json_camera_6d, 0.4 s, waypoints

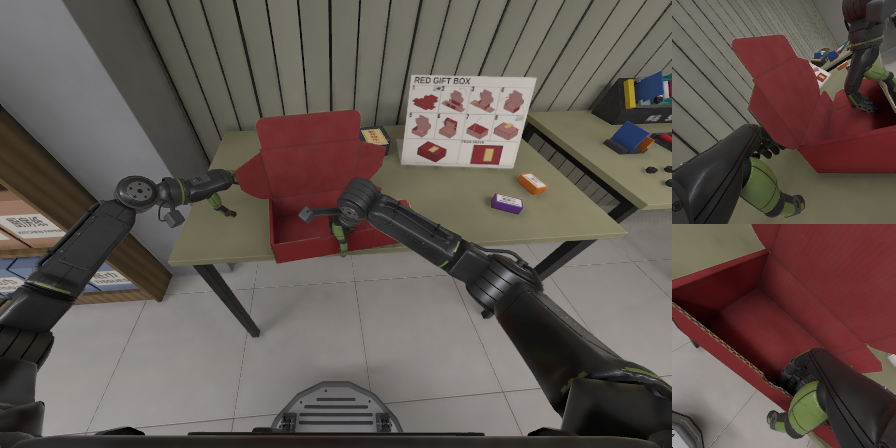R 10 57 659, 5 82 58, -27 -55 79, 37, tips 14 15 124, 21 66 124, 4 69 123, -12 68 121, -27 71 109. L -249 -61 646, 34 35 87, -63 77 -6, 69, tips 15 -5 124, 21 -89 125, 4 -89 125, -12 -89 122, -28 -91 108. Base. Head 0 49. Camera 1332, 0 -66 -75
{"right": {"position": [0.010, 0.057, 0.659], "rotation": [-0.963, 0.191, -0.192, -0.267, -0.545, 0.795], "gripper": 0.037, "thumb": [0.014, 0.015, 0.124], "index": [0.021, 0.066, 0.124], "middle": [0.004, 0.069, 0.123], "ring": [-0.012, 0.068, 0.121], "little": [-0.027, 0.071, 0.109]}, "left": {"position": [-0.249, -0.061, 0.646], "rotation": [0.695, 0.529, -0.488, -0.631, 0.773, -0.061], "gripper": 0.069, "thumb": [0.015, -0.005, 0.124], "index": [0.021, -0.089, 0.125], "middle": [0.004, -0.089, 0.125], "ring": [-0.012, -0.089, 0.122], "little": [-0.028, -0.091, 0.108]}, "base": [0.000, 0.000, 0.000], "head": [0.001, 0.851]}

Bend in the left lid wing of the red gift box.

{"right": {"position": [0.013, 0.066, 0.667], "rotation": [-0.964, 0.191, -0.187, -0.261, -0.536, 0.803], "gripper": 0.041, "thumb": [0.016, 0.017, 0.125], "index": [0.021, 0.072, 0.126], "middle": [0.004, 0.074, 0.125], "ring": [-0.012, 0.069, 0.121], "little": [-0.027, 0.071, 0.109]}, "left": {"position": [-0.205, -0.034, 0.621], "rotation": [0.789, 0.449, -0.421, -0.537, 0.836, -0.115], "gripper": 0.070, "thumb": [0.015, -0.005, 0.124], "index": [0.022, -0.089, 0.126], "middle": [0.004, -0.089, 0.126], "ring": [-0.012, -0.089, 0.122], "little": [-0.028, -0.091, 0.109]}, "base": [0.000, 0.000, 0.000], "head": [0.003, 0.851]}
